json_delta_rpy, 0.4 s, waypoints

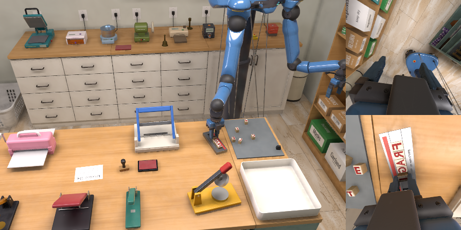R 414 -546 49, 0 0 -100, -9 -100 0, 25. L 451 395 101, 0 0 -100, 0 -100 0, 94. Base. Camera 1580 -1398 1266, -72 36 -60, 44 90 0

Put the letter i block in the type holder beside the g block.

{"right": {"position": {"x": 1.6, "y": -0.2, "z": -9.8}, "rotation": {"roll": -0.1, "pitch": -0.1, "yaw": 0.0}, "grip": 0.00}, "left": {"position": {"x": -0.3, "y": 0.2, "z": 0.3}}, "base": {"forward": 0.1, "left": 0.2, "turn_left": 0.0}}
